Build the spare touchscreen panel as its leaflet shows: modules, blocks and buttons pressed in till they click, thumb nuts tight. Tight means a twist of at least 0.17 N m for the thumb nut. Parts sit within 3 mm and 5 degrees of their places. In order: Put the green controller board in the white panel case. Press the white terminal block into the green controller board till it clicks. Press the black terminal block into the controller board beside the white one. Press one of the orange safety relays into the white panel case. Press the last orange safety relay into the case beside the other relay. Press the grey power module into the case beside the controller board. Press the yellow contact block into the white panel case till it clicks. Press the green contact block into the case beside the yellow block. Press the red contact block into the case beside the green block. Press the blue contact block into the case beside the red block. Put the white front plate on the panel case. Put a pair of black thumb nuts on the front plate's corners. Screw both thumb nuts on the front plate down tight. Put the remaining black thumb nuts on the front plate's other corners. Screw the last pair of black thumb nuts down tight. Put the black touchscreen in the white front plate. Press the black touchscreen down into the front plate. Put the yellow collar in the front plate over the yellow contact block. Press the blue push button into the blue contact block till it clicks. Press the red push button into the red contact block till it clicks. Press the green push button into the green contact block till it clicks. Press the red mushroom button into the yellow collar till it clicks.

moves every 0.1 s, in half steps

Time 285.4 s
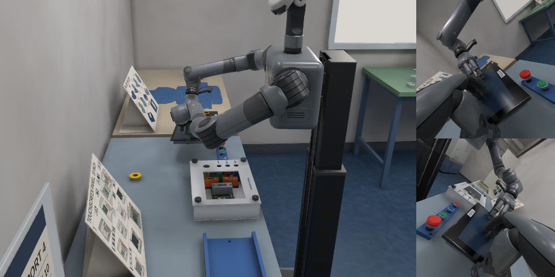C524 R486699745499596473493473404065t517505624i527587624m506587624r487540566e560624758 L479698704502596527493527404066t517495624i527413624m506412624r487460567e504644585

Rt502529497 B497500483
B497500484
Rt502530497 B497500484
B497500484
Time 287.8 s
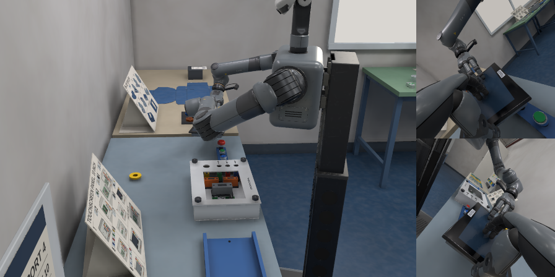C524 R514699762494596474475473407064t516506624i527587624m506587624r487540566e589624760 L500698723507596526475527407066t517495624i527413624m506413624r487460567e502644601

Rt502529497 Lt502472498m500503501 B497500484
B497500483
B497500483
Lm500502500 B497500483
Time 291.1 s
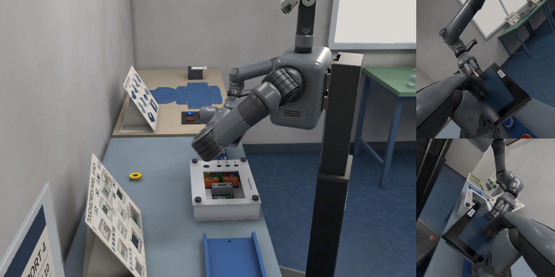C524 R530697729494596474473473408065t517505624i527587624m506587624r487540566e616622758 L516696690508597525474526407066t516495624i527413624m506413625r487460567e502648567

R481490396496488501500e480516501 L508486420502490499500
R482490395496486501500 L508486420502490499500
R482488395496486501500 L508488420502488499500
R484488394496488501500 L508488423500488500500t503470497
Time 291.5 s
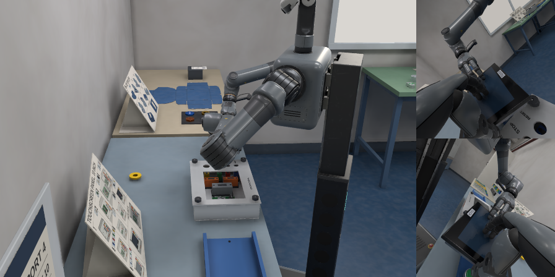C524 R527697710496596473481473406065t517505624i527587624m506587624r487540566e611626758 L517695670506597525483526405065t517494623i527413624m506413625r487460567e510644546

R485490395496488501500 L507486424500490500500t503471497
R486490402496488501500 L507486431502492499500
R486490412497490500500 L508488441502492499500e526448450
R487490419497492500500 L504490449501492502500e489410468
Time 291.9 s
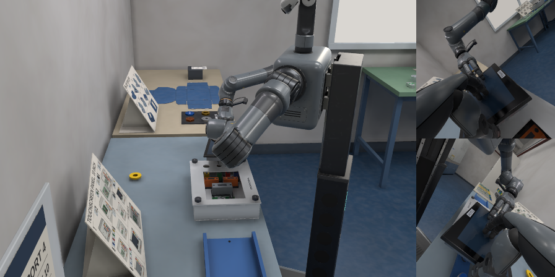C524 R524696692499596472489473405065t517505624i527587624m506587624r487540566e604633756 L517694652504597525490525404066t517495624i527413624m506413625r487460567e519632531

R491490424497492503500 L504490455501492502500t503471497e469390484
R491490427496492501500t502530497 L505488456502494499500e488412486
R491490424496492501500 L508488454502494496500e515436477
R491490414496490501500 L509488445503492497500e532446473
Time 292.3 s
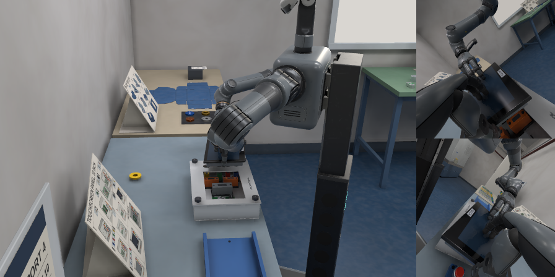C524 R521695680500596472494472404065t517505624i527587624m506587624r487540566e597638754 L517693639502597525496525403066t517495624i527413624m506413625r487460567e518612526

R490488407496488501500 L508488438503492500500t502472498
R492490418497490500500 L509488448502494499500
R494490434497494500500 L510490465503494497500
R495492444496494501500 L508490475503496497500
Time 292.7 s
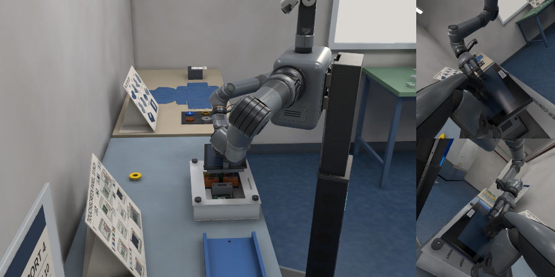C524 R519695666503596472500472404065t516505624i527587624m506587624r487540566e588644750 L518693625501597525502525403068t517497624i527413624m506413625r487460567e530604519

R498492447496494501500 L508490475502496499500t502470498
R499492446497496500500e467510486 L508490475
R498492444497496500500 L507490474503496500500
R498490444496494501500 L504488473503496500500t503469497
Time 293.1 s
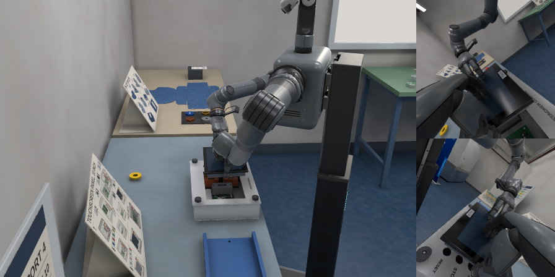C524 R518695657504596472503472404066t516505624i527587624m506587624r487540566e582646748 L518693618501597525505524403069t516498623i527413624m506413625r487460567e538599516

R499490446496494501500 L505488475503496500500t503468497
R499492449497496500500 L506490476e538488489
R498498442497496500500 L504494471503498500500t503468497e542496491
R498512423 L500508453t503468497e551506489
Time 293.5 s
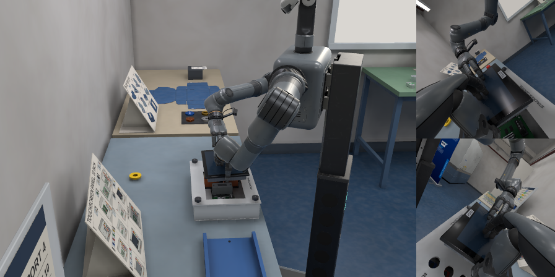C524 R516695649505596472506472404066t516504624i527587624m506587624r487540566e576649743 L518693609500597525508525404068t516497623i527413624m506413625r487460567e548597513

R500526419 L499524449e544518490
R502532441 L500532472e522530492
R504528468 L502526499e502534499
R506512482 L503510513t503468497e496516498
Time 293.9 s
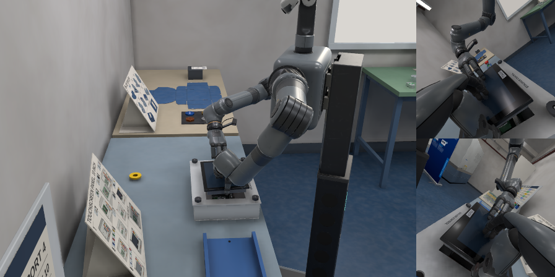C524 R516702639505596472506472404066t516505624i527587624m506587624r487540566e572653737 L517701600500597525508525404068t516497623i527413624m506413625r487460567e554602512

L504494517500502500500e493502501
L504490517
hold
hold
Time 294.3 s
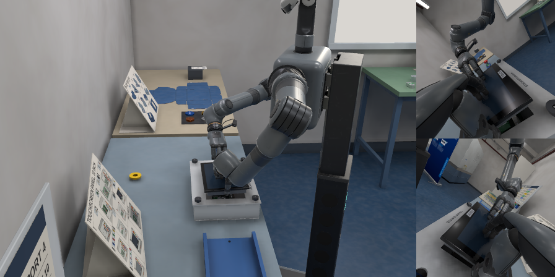C524 R516703640505596472506472404066t516504624i527587624m506587624r487540566e572654737 L518701600500597524508524403068t516497623i527413624m506413625r487460567e554602512

hold
hold
Rt503530497
R506494482497498503500 L503494513504502502500
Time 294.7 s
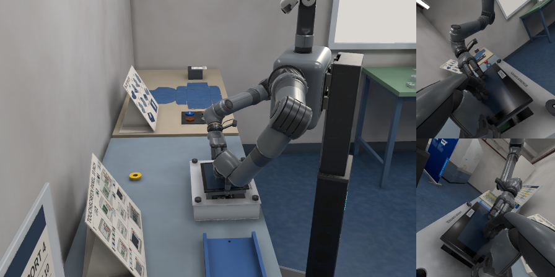C524 R516703640505596472506472404066t516504624i527587624m506587624r487540566e572654737 L517701600500597524508524403068t516497623i527413624m506413625r487460567e554602512

R506500479499500508500 L503504510505502506500
R508504478501500510500 L505510509505502509500
R507502481 L506508513505502506500
R506502485 L503504516
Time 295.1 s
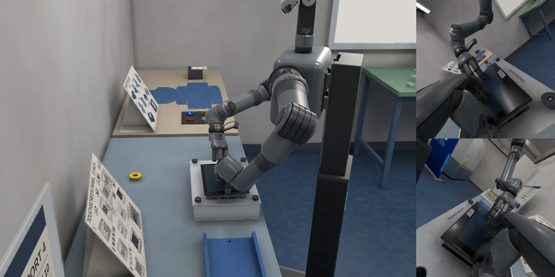C524 R516705639500596474507474404066t517504624i527587624m506587624r487540566e573654737 L518704599495596526507527404068t516497623i527413624m506413625r487460567e558607511

R506504485 L503502516
R504502483 L503500516m500500499
R504498483 Lt503467496
hold
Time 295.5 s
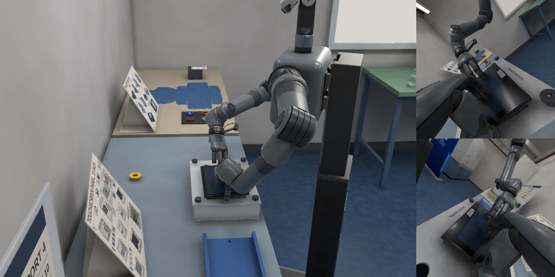C524 R516707639500596474507474404066t517504624i527587624m506587624r487540566e574655737 L517706599495596526507526404067t516496623i527413624m506413624r487460567e558608511

Rt502530497 Lm500500501
Lm500500501
L503492516
R504494483 L503494516t503469497
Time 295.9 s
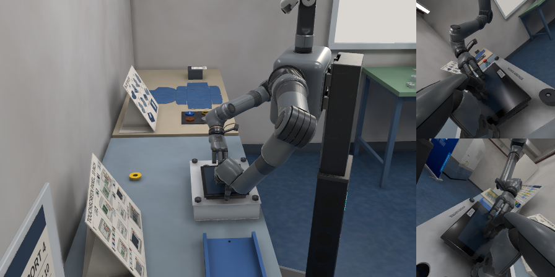C524 R516707639500596474507474404066t517504624i527587624m506587624r487540566e574655737 L518706599495596526506526404066t516495623i527413624m506413625r487460567e558608511

R504498483 L503496516
R506500482 L503500516
R506502485t501526498i500505500m500505500 L504502515t503473498i500496500m500496500
R505502491t501525499i501506500 L504500507t503475499i501494500m500494500
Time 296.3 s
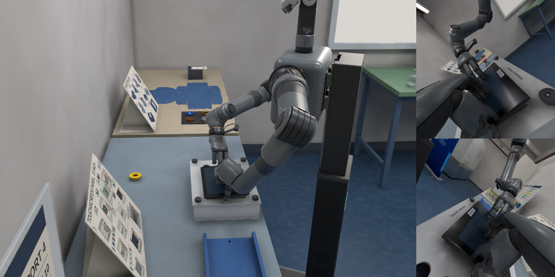C524 R516708639499596474507474404068t516504623i527590624m506589624r487540566e574655737 L518707599495596526506526404068t515495623i527410624m506411625r487460567e557609511

R503500497t502524499 L504500502t504476500m500494500
R503498503i500501500 L503496497t504478500i500498500
R501496507t502520499 L504494492t504481500i500501500m500499500
R502492512t502516499 L504492486t504485499m500501500
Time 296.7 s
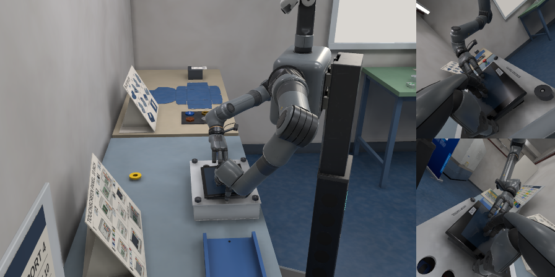C524 R516708642500596473508473404061t517514624i528592624m506592624r487540566e575655738 L518707597496596527506527404062t518486625i528408624m506407625r487460567e559608511

R502480514t502512499 L504480486t503490499
R502458512t501506500e501492507 L504458492t501496499e520468499
R501454526t500501500e506476523 L491450505t500501500e523480499
R502482571503504500500t499487500 L459460529t498512500
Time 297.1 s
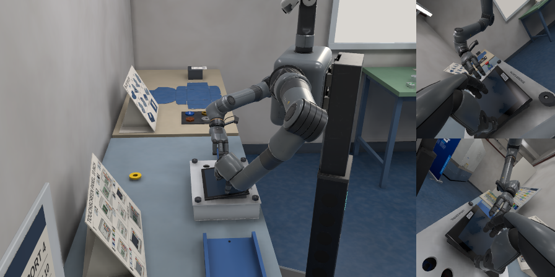C524 R516700647499596472508473404055t518520624i528592624m506592624r487540566e576651741 L516698596495596527506528404057t519481624i528408624m506407625r487460567e563604511

R500504599504508499500t499492499i499494500m500495500 L432476549500498500500t497513500i500503500m500504500
R500512597507514499500t499494499 L428496555497494500500t498512499
R501510585509518498500i499494500m500495500 L432510549494490500500
R505508577509518498500i499494500m500495500e526484515 L438514544494488500500e429530518
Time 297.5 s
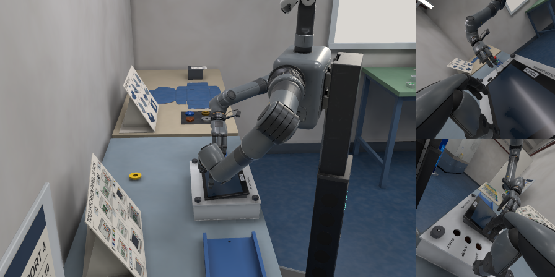C524 R516703668497598478496478403057t517512623i527585624m506587624r487540566e587644750 L501698607495597524511524404067t517495623i527411624m506411625r487460567e546607513

R505506574510518499500i500499500m500499500e538470523 L441512542494488500500e433530520
R504506573510518499500t500505500i500498500m500498500 L442512543496488498500
R502508574510518497500t500500501i500499500m500497500 L441512544496488498500
R502510574509518495500m500497500 L439512546494488500500
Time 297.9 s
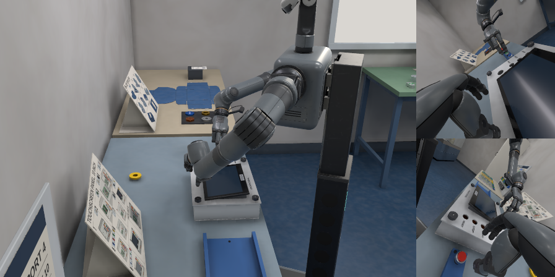C524 R517704685496599486482486403053t517513624i527583624m506583624r487540566e595638754 L488701616494598519521520404068t517495623i527411624m506411625r487460567e531612518

R502508574509518498500t500497500 L439512546493488498500
R503508576510518497500 L438512547493488498500
R503508578510518497500 L437512550494488500500
R503508584510520497500 L433512551493488498500
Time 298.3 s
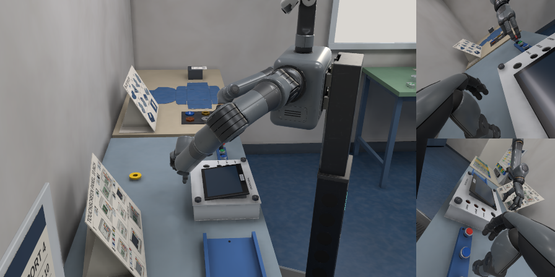C524 R518706702497600494468493405054t517511623i527582624m506582624r487540566e601632757 L474705626494599514531515406068t517495623i527411624m506411625r487460567e514613529

R501510591509520495500 L426514555492486496500
R501512604509520495500 L416516562492484496500
R503512600507514496500 L409520566492482496500
R503508578503506497500 L408520567490480498500
